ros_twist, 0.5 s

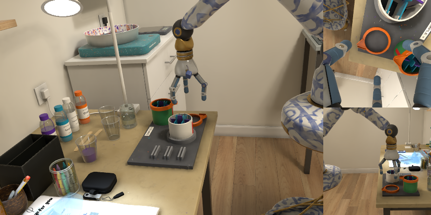R 526 -158 129, 0 0 -100, 89 -45 0, 109, tips 0 -62 146, 54 31 147, -54 31 147. Camera 560 893 566, 6 -91 -41, -99 -2 -11

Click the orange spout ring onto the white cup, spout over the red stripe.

twist: {linear: {x: -0.005, y: 0.002, z: -0.131}, angular: {x: 0.00, y: 0.00, z: -0.02}}
gripper: {position: 0.109}
thumb: {thumb_x: 0.000, thumb_y: 0.000, thumb_z: 0.000}
index: {index_x: 0.000, index_y: 0.000, index_z: 0.000}
middle: {middle_x: 0.000, middle_y: 0.000, middle_z: 0.000}
